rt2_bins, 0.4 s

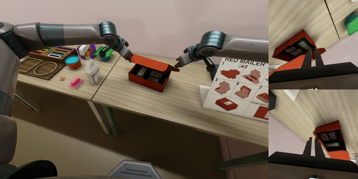R 690 -195 947, 58 12 -81, -47 86 -21, 13. L 723 104 947, 53 -25 -81, 65 73 21, 14. Base. Camera 133 8 1351, 64 7 -76, 11 -99 0

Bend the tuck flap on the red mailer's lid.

0 132 125 130 128 128 128 228 132 130 129 128 128 127 227 128 128 128
